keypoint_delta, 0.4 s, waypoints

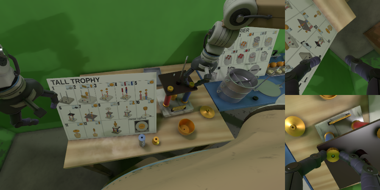R 228 447 390, -8 100 2, -98 -8 19, 19, tips 0 -17 145, 0 18 147. L -303 353 188, -18 98 12, -52 1 -85, 45, tips 0 31 146, 0 -30 146. Base. Camera 624, 0 81 59, 100 0 0

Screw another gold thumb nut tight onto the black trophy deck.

R500500501483499499515501500t500522490i500465481 L500500500498500496503500504i500500500 B500500500
